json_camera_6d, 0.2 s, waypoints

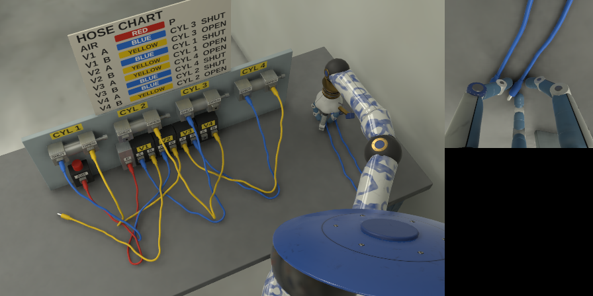R 348 -93 1728, 1 56 83, -98 16 -9, 26, tips 0 -21 146, 19 11 146, -18 11 146. Base. Camera 1387, -1 -57 -82
{"arm": {"position": [0.348, -0.093, 1.728], "rotation": [0.181, 0.812, -0.555, -0.983, 0.155, -0.093], "gripper": 0.026, "thumb": [0.000, -0.021, 0.146], "index": [0.019, 0.011, 0.146], "middle": [-0.018, 0.011, 0.146]}, "base": [0.000, 0.000, 0.000]}

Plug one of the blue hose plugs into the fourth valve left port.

{"arm": {"position": [0.348, -0.090, 1.731], "rotation": [0.182, 0.810, -0.557, -0.983, 0.154, -0.097], "gripper": 0.020, "thumb": [0.000, -0.017, 0.147], "index": [0.016, 0.009, 0.147], "middle": [-0.015, 0.009, 0.147]}, "base": [0.000, 0.000, 0.000]}
